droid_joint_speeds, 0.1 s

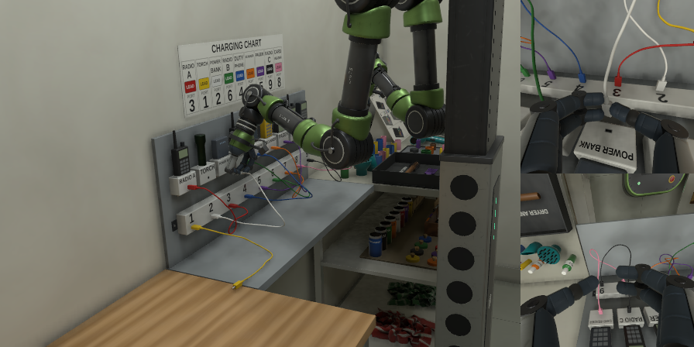R joints 35 -14 139 -25 -90 -128, 334 -435 281, 23 0 -97, 1 100 0, 21, tips 0 -19 130, 12 19 130, -12 18 130. L joints -21 5 107 -33 -102 -78, 527 94 205, 27 -22 -94, 12 97 -19, 5, tips 0 11 128, 12 -11 131, -12 -11 131. Torso joints 816. Base. Camera -310 1416 646, 48 -83 -27, -87 -49 -6

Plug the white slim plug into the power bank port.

[0.00, 0.00, 0.00, 0.00, 0.00, 0.00, 0.83, 0.000, 0.000, 0.000, 0.000, 0.000, 0.000, 0.000, 0.000, 0.000, 0.21, -0.06, 0.14, 0.34, 0.32, -0.12, 1.00, 0.000, 0.000, 0.000, 0.000, 0.000, 0.000, 0.000, 0.000, 0.000, 0.000, 0.000, 0.000, 0.00]
